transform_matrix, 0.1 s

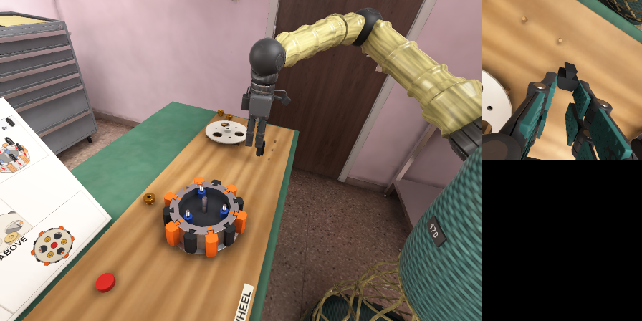R 621 -204 100, -1 0 -100, -23 97 0, 22. Camera 518 388 463, 18 -78 -60, -95 -30 10
matrix: -0.974 -0.227 -0.005 0.621 -0.227 0.974 0.001 -0.204 0.005 0.002 -1.000 0.100; gripper: 0.022

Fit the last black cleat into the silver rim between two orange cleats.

matrix: -0.996 -0.093 -0.009 0.647 -0.093 0.996 -0.002 -0.159 0.009 -0.001 -1.000 0.120; gripper: 0.000
